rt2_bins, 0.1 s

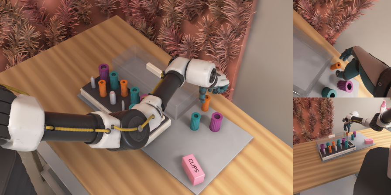R 474 -659 907, 0 0 -100, 81 -58 0, 43, tips 15 18 124, 24 75 126, 6 76 126, -10 40 66, -21 39 60. Base. Camera -393 -491 1875, 66 3 -75, 5 -100 1

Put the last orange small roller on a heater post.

0 128 128 124 128 128 128 168 128 129 128 128 127 128 128 127 128 128 128 128 128 128 128 128 128 128
